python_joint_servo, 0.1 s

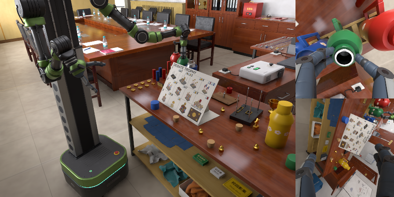R joints 5 -1 136 12 -112 -90, 459 -124 357, 25 76 -60, -28 65 70, 126, tips 0 -75 146, 12 74 147, -12 74 147. L joints 57 39 59 -37 -84 -111, 373 788 224, 0 -1 -100, -60 80 -1, 42, tips 0 29 145, 12 -30 146, -12 -30 146. Torso joints 723. Base. Camera 1385 -734 776, -61 64 -46, 74 67 -5
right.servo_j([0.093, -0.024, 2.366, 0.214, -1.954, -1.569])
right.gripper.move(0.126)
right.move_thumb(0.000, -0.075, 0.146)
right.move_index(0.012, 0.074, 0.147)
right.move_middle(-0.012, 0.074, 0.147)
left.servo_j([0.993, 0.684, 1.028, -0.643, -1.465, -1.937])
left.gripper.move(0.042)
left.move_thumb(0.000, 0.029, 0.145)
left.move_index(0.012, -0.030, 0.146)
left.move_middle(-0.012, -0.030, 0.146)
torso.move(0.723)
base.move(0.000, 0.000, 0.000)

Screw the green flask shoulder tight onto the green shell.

left.servo_j([1.027, 0.581, 1.202, -0.427, -1.232, -2.452])
left.gripper.move(0.027)
left.move_thumb(0.000, -0.002, 0.132)
left.move_index(0.012, -0.003, 0.137)
left.move_middle(-0.012, -0.003, 0.137)
